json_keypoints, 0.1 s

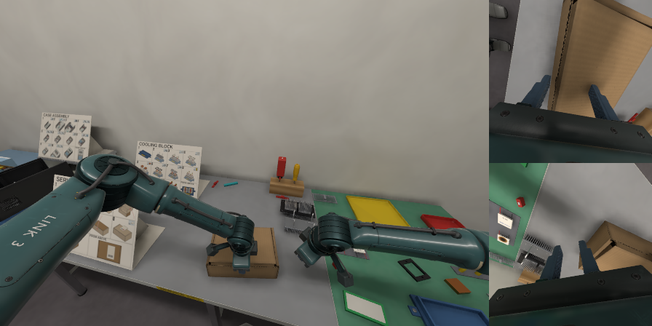R 424 -192 141, 34 0 -94, -55 81 -19, 30. L 436 9 92, 25 -1 -97, 97 -2 25, 68. Base. Camera 120 1 647, 86 1 -50, 1 -100 0
{"right": {"points": [383.3, -192.1, 254.0, 437.7, -212.0, 146.0, 410.2, -171.3, 136.3]}, "left": {"points": [405.6, 10.7, 208.2, 478.2, 8.6, 103.0, 392.8, 10.3, 81.0]}, "base": [0.0, 0.0, 0.000]}

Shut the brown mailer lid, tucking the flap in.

{"right": {"points": [383.3, -192.2, 254.2, 437.7, -212.0, 146.2, 410.2, -171.3, 136.5]}, "left": {"points": [415.7, 9.6, 201.5, 478.6, 7.6, 90.2, 391.7, 9.3, 75.9]}, "base": [-0.1, 0.0, 0.000]}
